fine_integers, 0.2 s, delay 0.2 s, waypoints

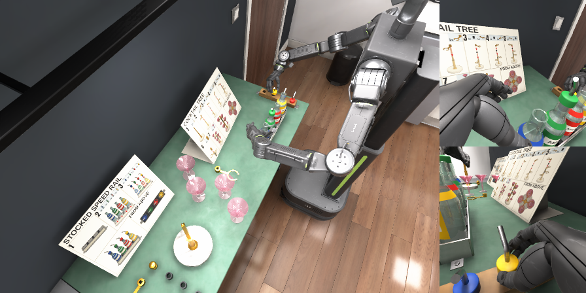R 483 -51 61, -45 50 -74, 66 75 10, 25, tips 13 19 105, 20 56 106, 5 57 106, -8 33 50, -18 33 45. L 405 352 201, -15 -76 -64, -98 19 0, 81, tips 13 11 103, 17 -89 104, 3 -90 105, -10 -90 102, -24 -88 86. Base. Camera 185 1083 1205, 29 -46 -84, -87 -49 -3
48259,-5129,6078,-8254,-23153,-4483,2502,1256,1886,10451,2013,5576,10567,528,5719,10563,-793,3339,4985,-1767,3287,4507,40498,35211,20110,15063,-18259,7105,8060,1284,1075,10318,1739,-8878,10433,342,-8952,10546,-1032,-9016,10227,-2383,-8798,8569,0,0,0

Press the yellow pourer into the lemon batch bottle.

47178,-3579,14711,-8381,-23086,-4617,926,1393,3244,10103,1955,5093,10403,527,4916,10316,-795,3394,4828,-1770,3386,4376,40442,35188,20099,15067,-18260,7103,8060,1283,1046,10323,1733,-8876,10440,350,-8920,10524,-1026,-9011,10231,-2356,-8748,8583,40,-41,-2
